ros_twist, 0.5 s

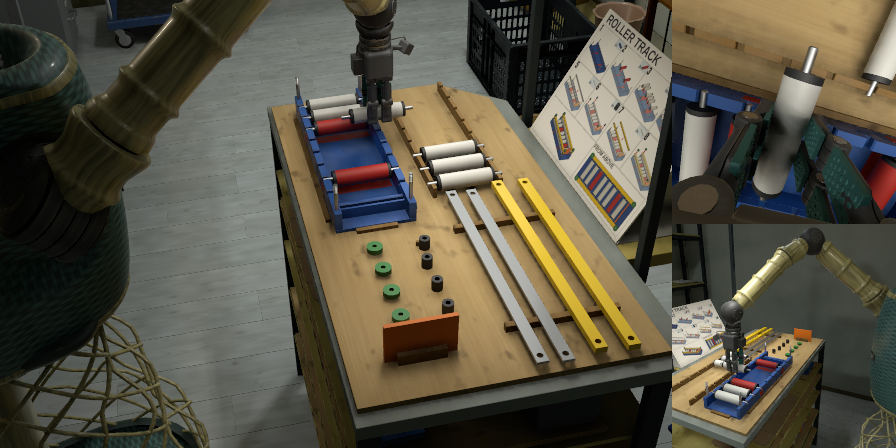R 763 66 99, 0 0 -100, -27 -96 0, 30. Base. Camera 11 -1339 989, 33 73 -60, 89 -45 -5

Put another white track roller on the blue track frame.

twist: {linear: {x: -0.124, y: 0.020, z: -0.018}, angular: {x: 0.00, y: 0.00, z: 0.00}}
gripper: {position: 0.000}
cmd_vel: {linear: {x: 0.000, y: 0.000}, angular: {z: 0.000}}
